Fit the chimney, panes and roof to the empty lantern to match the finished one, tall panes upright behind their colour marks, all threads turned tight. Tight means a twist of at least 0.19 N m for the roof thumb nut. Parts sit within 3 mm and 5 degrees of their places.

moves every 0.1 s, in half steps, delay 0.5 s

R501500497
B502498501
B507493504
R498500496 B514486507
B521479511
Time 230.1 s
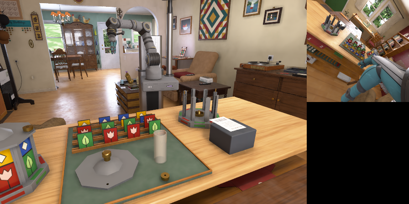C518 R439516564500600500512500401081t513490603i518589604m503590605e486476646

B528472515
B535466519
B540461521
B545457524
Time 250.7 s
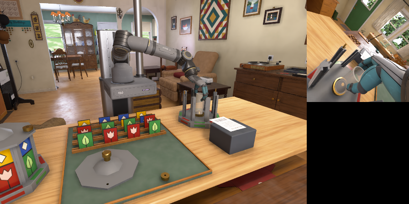C518 R561567461507600497544495410035t513512604i518560605m503559604e469500472

Rt500498500i500501500m500502500
Rt500498500i500501500m500502500
Rt500495500i500507500m500507500
Rt500494500i499511500m500511500
Rt500497500i499510500
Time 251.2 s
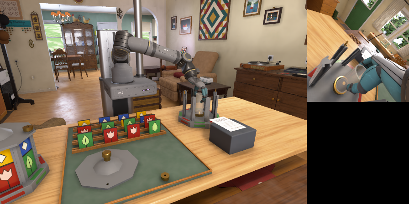C518 R561570461506600498544495410037t513511604i519561605m503559605e470501472

Ri499505500
Rt500501500i500501500m501503500
Ri500499500
R499498498
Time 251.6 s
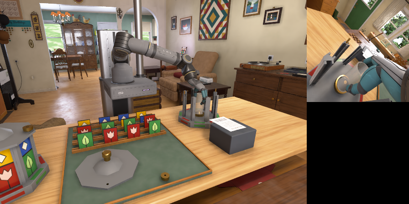C518 R561572461506600498543495410042t513508604i519564605m503563605e470502472

R499490498
R499480498
R497460499
R497440499
R491420496
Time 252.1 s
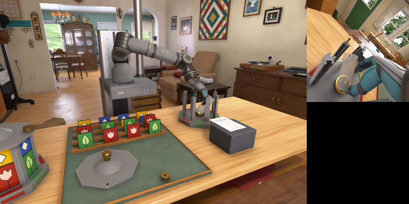C518 R561571461506600498544495410054t513506604i518573605m503572605e470502472

R482408491t500503500i500497500m500497500
R463414481501502502500t500509500i500492500m500492500
R442428471t500512500i500488500m500488500e437470505
R416454455t500512500i500488500m500488500e414480504
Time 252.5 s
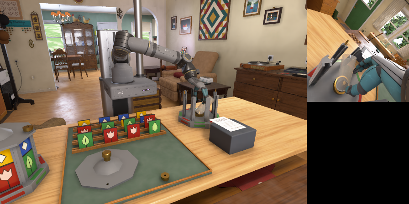C518 R561569461506600498544495410054t513506604i518573605m504573605e469501472

R395478444501502502500t500510500i500489500m500489500e396488504
R376494433t500505500i500494500m500496500e381494509
R366506427501502502500t500503500i500496500m500496500e378500516
R361512425501502502500i500499500m499500500e377506523
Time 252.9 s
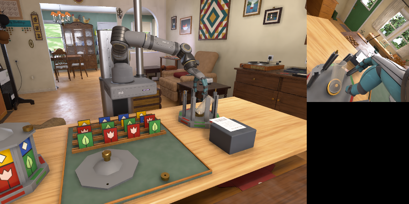C518 R559557460506600498543495410049t513509604i518570605m504570605e465495474

R360518424502504504500t500505499i500496499m500498500e383508531
R360520424t500502500i500499500e389514537
R360522424t500505499i500496499e396518542
R360524424501502502500t501511497i500493498m500496499e402520546
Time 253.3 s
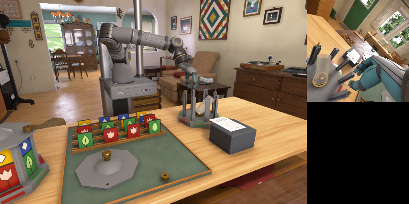C518 R545551452505600498542496410023t513521605i518556606m504557605e451492474

R359524426501502502500t499500500i500502500m500499500e418504551
R359524426502504504500t499497501i500504501e432496551
R358524425m500502501
R360524424t500497501
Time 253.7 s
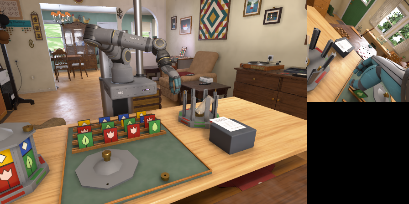C518 R524553440504600499541497409018t513524604i518553605m504555605e432493478

R360526424499502503500
R361526425499502503500e465510532
R361526425499504503500e471512526
R360524424502504504500e480512517
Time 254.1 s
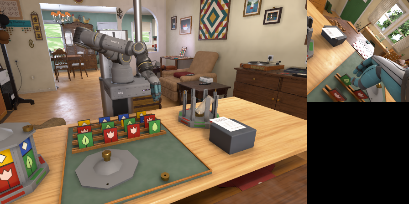C518 R502557429503600499540498409013t513527604i518553605m504554605e418495485

R360524424e483518511
R366524427e490518503
R372524431499502503500e494520496
R388520439e500516491
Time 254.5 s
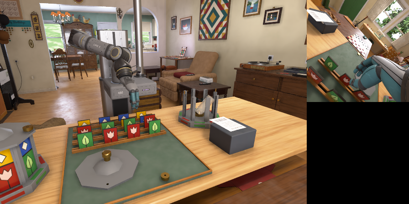C518 R481561417502600500539499408018t513524605i518554605m504555605e410497491

R405518450499502503500e503516487
R432524463499502503500e507510487
R453530475e509508486
R474532484
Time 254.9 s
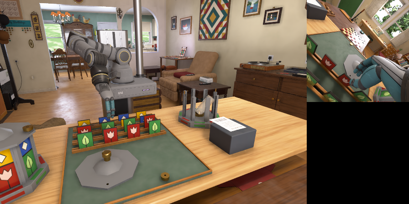C518 R460565405501600501538500407018t513524605i518554605m504555605e407499493

R487530493
R496520497
R500512500
hold
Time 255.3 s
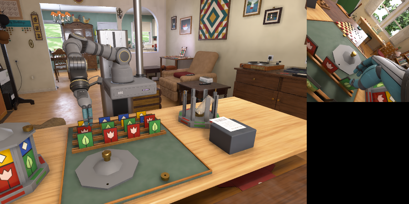C518 R444568397500600501537500407018t513524605i518555605m504555605e407502492

hold
hold
hold
hold
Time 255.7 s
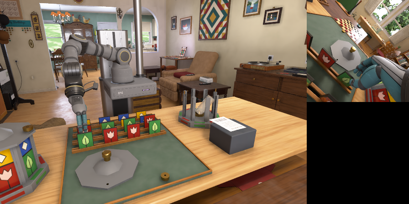C518 R441573395500600500537500407018t513524605i518555605m504555605e408503490

R502500499
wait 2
R502510499t500506500i500495500m500495500
R502520499
R504528498t500506500i500494500m500494500
R504530498t500505500i500494500m500494500e505506493
R502522499t500505500i500494500m500494500e504506494
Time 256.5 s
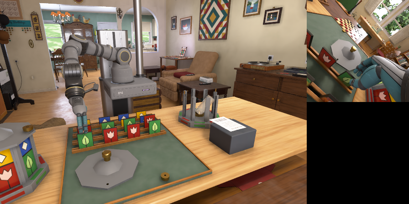C518 R441573395499600500537500407018t513524605i518555605m504555605e408503490

Rt500505500i500494500m500494500e503502496
Rt500503499i500497499m500499499
R501504502t501508497i500496498m500499498
Rt501512495i499493496m500497498
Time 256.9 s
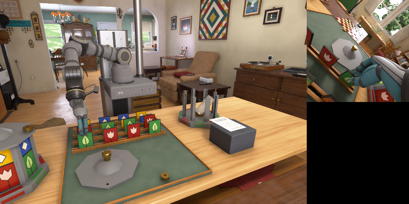C518 R441576395499600500537500407007t513530605i518549606m504549606e409504489

Rt502514494i499494496m500497498
Ri499493496
Rt501512495
R502498499t501511496
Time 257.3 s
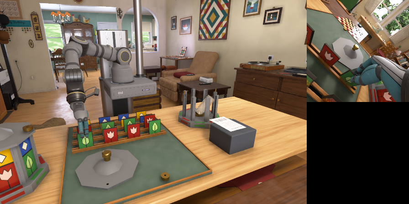C518 R442578395499600500537500407002t513531605i518545606m504546606e409505489

R502490499
R502480499
R500460500
R500438500
